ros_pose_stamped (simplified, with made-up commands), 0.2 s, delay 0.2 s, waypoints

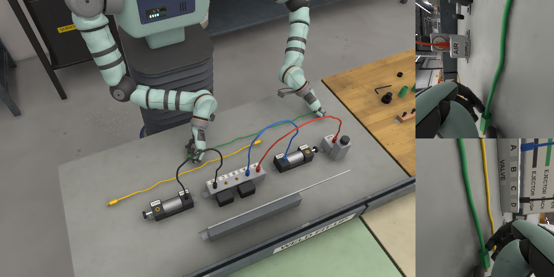R 408 -64 1, 0 -63 -78, 100 0 0, 14, tips 14 21 90, 14 59 91, 6 36 63. L 400 485 1, -2 63 -78, -100 -3 0, 14, tips 14 -21 90, 14 -58 92, 5 -37 62. Base. Camera 1047 -221 969, -57 20 -80, 37 93 -2
right_pose: {position: {x: 0.4085, y: -0.0640, z: 0.0009}, orientation: {x: 0.666, y: 0.668, z: -0.235, w: 0.235}}
right_gripper: {position: 0.0139}
right_thumb: {thumb_x: 0.0135, thumb_y: 0.0210, thumb_z: 0.0904}
right_index: {index_x: 0.0141, index_y: 0.0587, index_z: 0.0912}
right_middle: {middle_x: 0.0057, middle_y: 0.0364, middle_z: 0.0626}
left_pose: {position: {x: 0.3996, y: 0.4850, z: 0.0014}, orientation: {x: -0.677, y: 0.656, z: 0.239, w: 0.231}}
left_gripper: {position: 0.0141}
left_thumb: {thumb_x: 0.0141, thumb_y: -0.0207, thumb_z: 0.0905}
left_index: {index_x: 0.0143, index_y: -0.0581, index_z: 0.0917}
left_middle: {middle_x: 0.0050, middle_y: -0.0366, middle_z: 0.0624}
base: {forward: 0.0000, left: 0.0000, turn_left: 0.000}

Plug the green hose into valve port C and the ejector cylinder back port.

right_pose: {position: {x: 0.4082, y: -0.0644, z: -0.0005}, orientation: {x: 0.660, y: 0.672, z: -0.235, w: 0.239}}
right_gripper: {position: 0.0052}
right_thumb: {thumb_x: 0.0146, thumb_y: 0.0260, thumb_z: 0.0904}
right_index: {index_x: 0.0154, index_y: 0.0508, index_z: 0.0913}
right_middle: {middle_x: 0.0057, middle_y: 0.0365, middle_z: 0.0622}
left_pose: {position: {x: 0.3997, y: 0.4851, z: 0.0007}, orientation: {x: -0.677, y: 0.657, z: 0.240, w: 0.230}}
left_gripper: {position: 0.0054}
left_thumb: {thumb_x: 0.0142, thumb_y: -0.0256, thumb_z: 0.0905}
left_index: {index_x: 0.0154, index_y: -0.0500, index_z: 0.0917}
left_middle: {middle_x: 0.0047, middle_y: -0.0370, middle_z: 0.0615}
base: {forward: -0.0001, left: -0.0006, turn_left: 0.000}
